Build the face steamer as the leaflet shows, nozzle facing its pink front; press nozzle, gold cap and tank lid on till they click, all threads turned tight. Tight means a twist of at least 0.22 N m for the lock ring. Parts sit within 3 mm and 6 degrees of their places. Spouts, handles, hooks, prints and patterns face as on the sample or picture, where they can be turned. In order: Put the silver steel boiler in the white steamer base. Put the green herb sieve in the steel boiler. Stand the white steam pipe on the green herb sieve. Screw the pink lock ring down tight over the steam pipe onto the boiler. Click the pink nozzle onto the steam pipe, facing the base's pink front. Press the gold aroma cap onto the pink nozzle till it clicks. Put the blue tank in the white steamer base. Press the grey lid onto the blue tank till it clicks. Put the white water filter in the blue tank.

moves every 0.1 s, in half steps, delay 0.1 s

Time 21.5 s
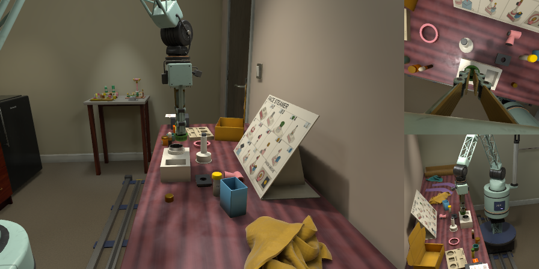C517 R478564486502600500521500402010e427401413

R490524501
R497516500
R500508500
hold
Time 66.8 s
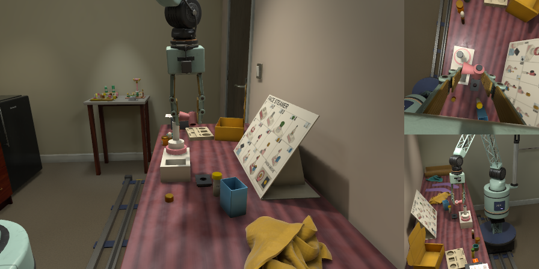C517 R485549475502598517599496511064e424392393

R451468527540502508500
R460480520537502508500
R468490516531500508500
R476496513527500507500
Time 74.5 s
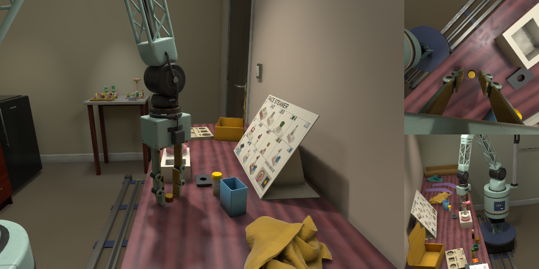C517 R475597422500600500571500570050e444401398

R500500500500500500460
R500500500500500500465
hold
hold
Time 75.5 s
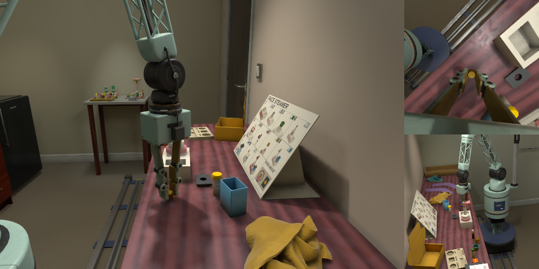C517 R475593423500600500571500570024e441399395

R499410552
R500414562
R500418571
R499420575
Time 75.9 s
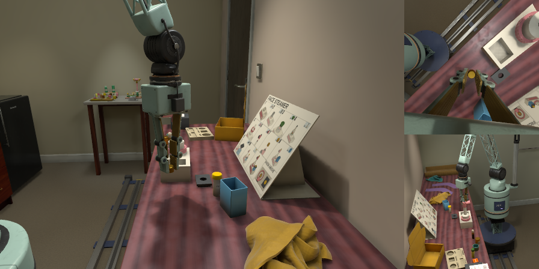C517 R475575433501600499571500570024e427392389

R499422578
R497424579
R499428581
R499428583504502501500
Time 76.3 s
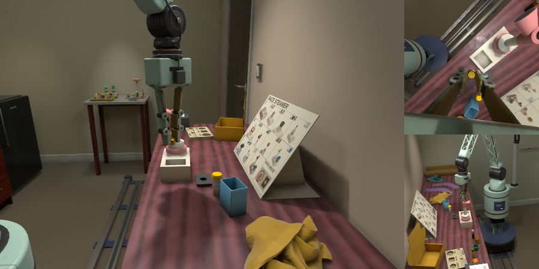C517 R474556451501600498571501570024e418389388

R499428583
R499428583
R499432586501500501500
R499438589
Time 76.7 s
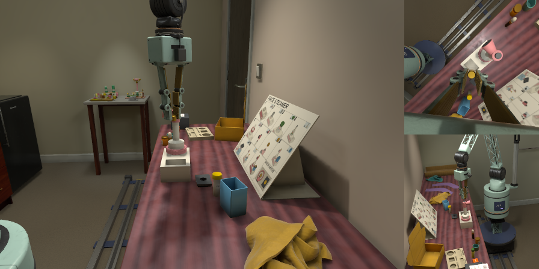C517 R474542466501600499572500569024e415389390

R500456588
R499476578
R500502557
R500520531
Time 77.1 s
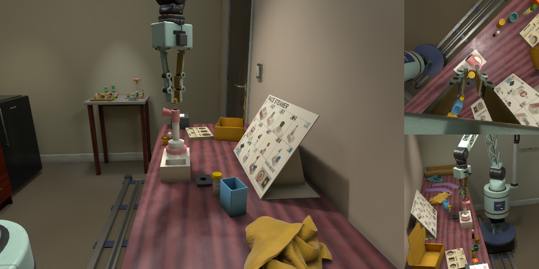C517 R474532483500600498572501569024e416392398

R501524513
R500518503
hold
hold
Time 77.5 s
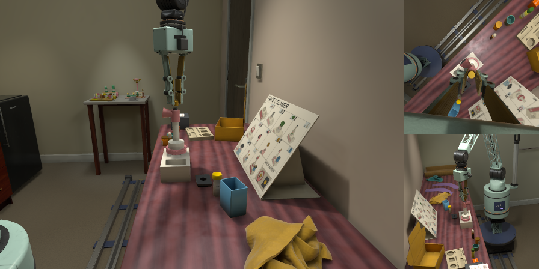C517 R474536487500600500572500569024e418394401

hold
hold
R499502501
R500506503
R501510501
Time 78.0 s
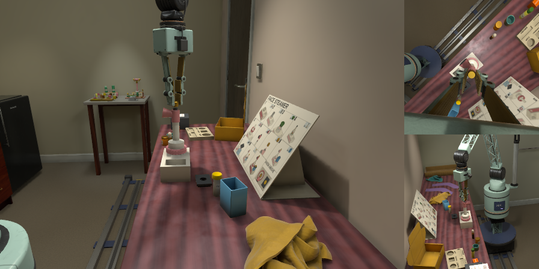C517 R474536487500600500572500569024e418394401

R501510501
R500510500
R500510500
R500510500
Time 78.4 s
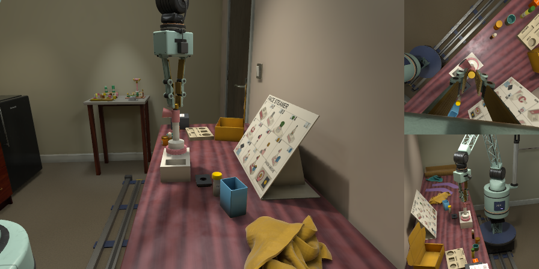C517 R474539488500600500572500569025e419394403

R500510500
R500510500
R500514500
R500518500
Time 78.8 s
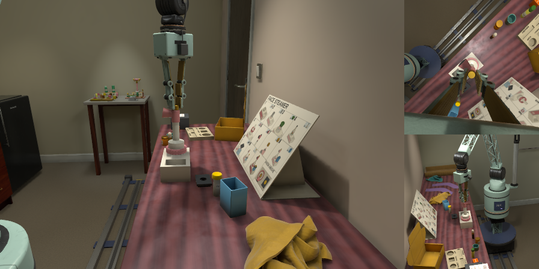C517 R474540487500600500572500569025e419394403

R500520500
R501522501
R499522501
hold
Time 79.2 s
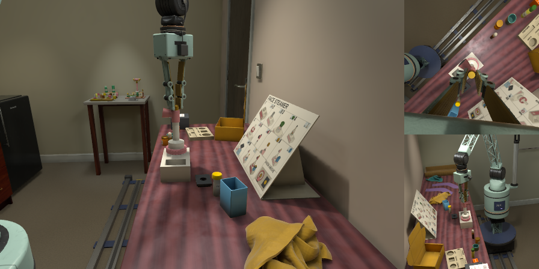C517 R474540487500600500572500569025e419395403

hold
R501518501
hold
R501512501
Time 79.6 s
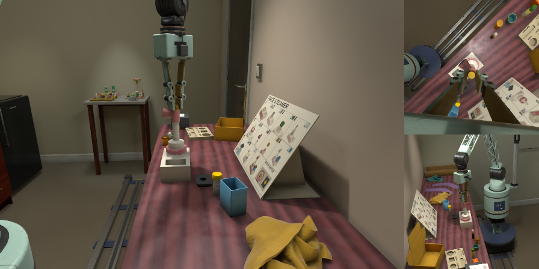C517 R474540487500600500572500569025e419395403

R499506501
R499502501
R500498500
hold
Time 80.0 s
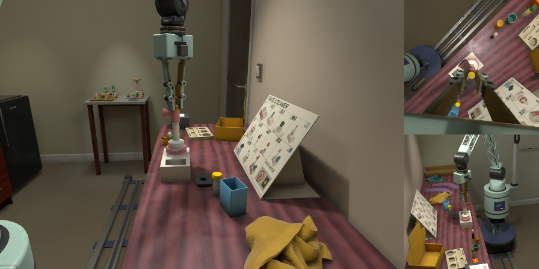C517 R474540487500600500572500569025e419395403

hold
R500498503500502500518
hold
R500498500500500500500
R500498500
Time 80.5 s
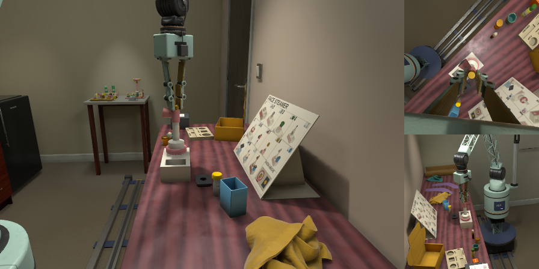C517 R474540488500600500573500569027e419395403

hold
hold
R500490500
R500470500500502500500
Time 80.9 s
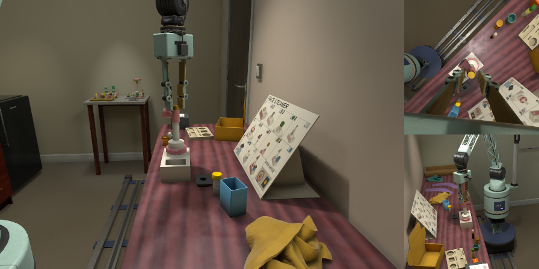C517 R474540487500600500572500569043e419395403

R508456483500508500532
R527456456500514500500
R544474431500516500500
R551502418500516500500
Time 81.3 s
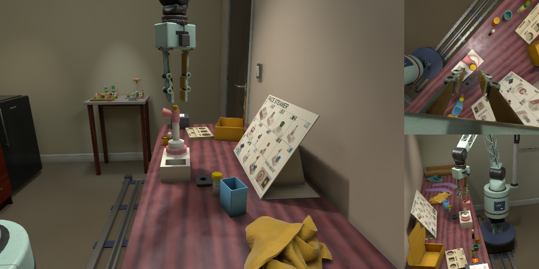C517 R478532482500600500577500564052e417392398

R553528415500512500500
R555538414497510500500
R553542415499508499500
R552548416497508497500
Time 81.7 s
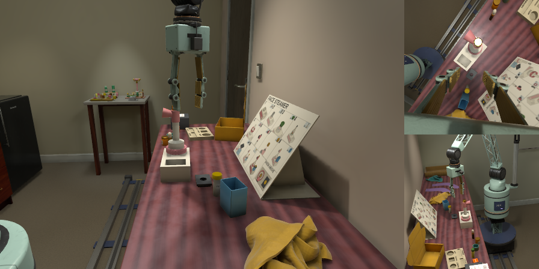C517 R490538462499600501583500556075e422390388

R551548415497510497500
R552550419496510499500
R552548419496510499500
R551548418497510497500
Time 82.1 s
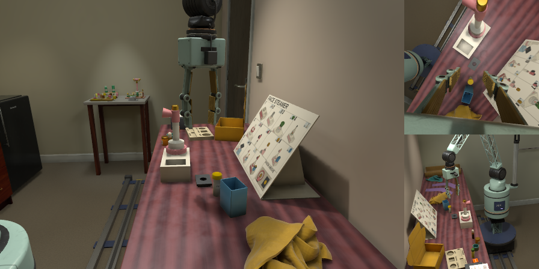C517 R501548444498600501586501550075e430392385

R552548416497508497500
R551552418497508497500
R549554419497508497500
R549552419496508496500
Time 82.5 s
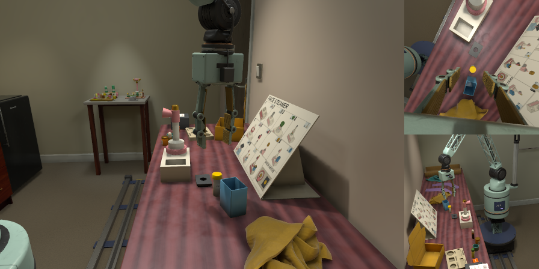C517 R511559427498600502589501545075e439394380

R546552425496508496500
R542550435497508497500
R531544449497508497500
R521536467497508497500
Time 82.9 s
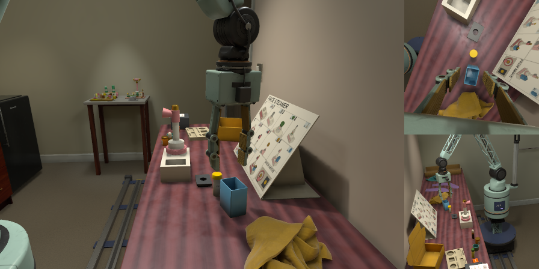C517 R519568414499600502592500540075e447397378

R511524483496506499500
R507516490497506497500
R503512497497504497500
hold
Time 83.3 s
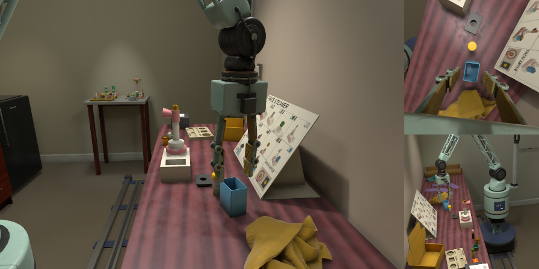C517 R522573410499600501593500536075e452399378

hold
hold
R500516500
R501530499
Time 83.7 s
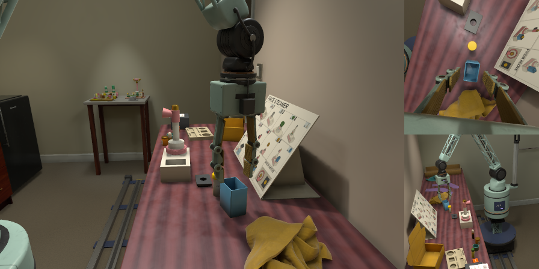C517 R522573410500600500593500536075e452399378

R501536499
R499530499
R499524499
R500518500
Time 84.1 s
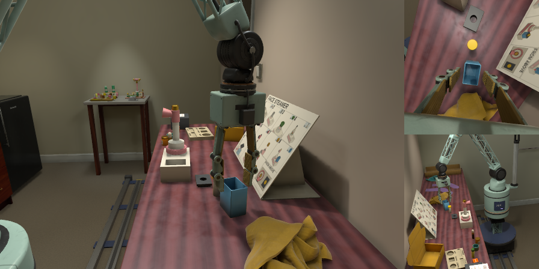C517 R522581410500600500593500536075e457402380

R500510500
R501506501
R500502500
R500500500500500500470
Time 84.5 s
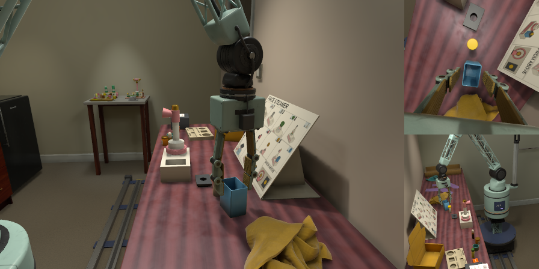C517 R522583410500600500593500536075e458403381

hold
hold
hold
hold
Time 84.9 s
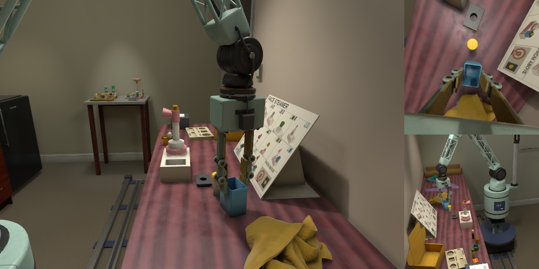C517 R522583410500600500593500536050e458403381

hold
R500500500500500500493
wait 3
R500500500500500500504
hold
hold
R500480500500496500500
R499456501501488501500
R496428507501478501500
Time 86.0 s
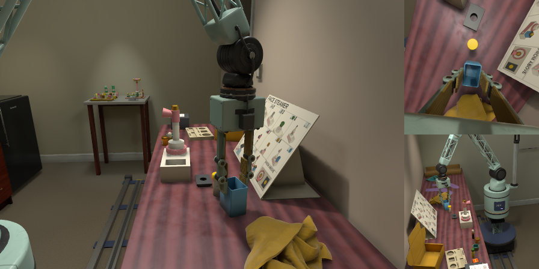C517 R522582410500600500593500537050e457402380

R494416514503470503500
R492416523503466503500
R489428531503464503500
R483446542503462503500
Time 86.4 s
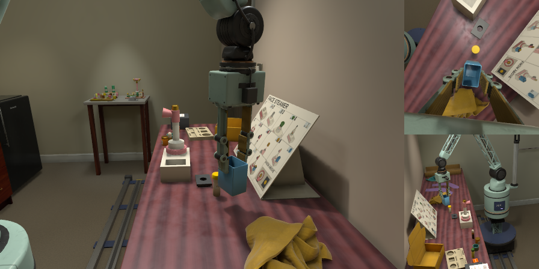C517 R521565413499600502584500554050e446396376

R479460552503462503500
R476480564506464503500
R471494575506464503500
R462504581506464503500
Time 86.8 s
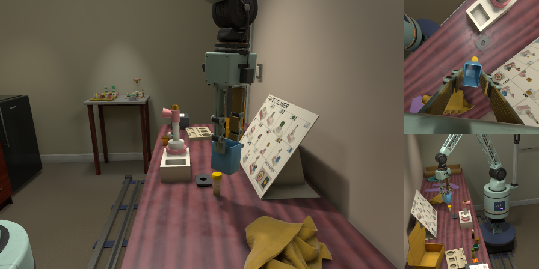C517 R516556423498600503566500575050e440394378

R451508584506464503500
R441508582507462501500
R432508577508462500500
R424508565510464501500
